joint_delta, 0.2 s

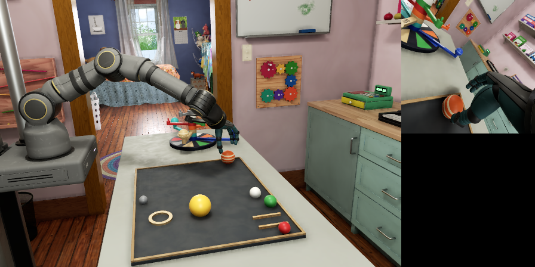R joints 0 58 -31 67 -99 -59 81, 640 -61 71, 11 8 -99, 76 64 14, 60, tips 13 3 104, 17 76 106, 3 75 105. Torso joints 558. Base. Camera 403 -1028 421, 14 95 -29, 99 -17 -5

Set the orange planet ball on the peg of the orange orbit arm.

R504514506498508507488501t500501500i500500500m500499500 B500500500
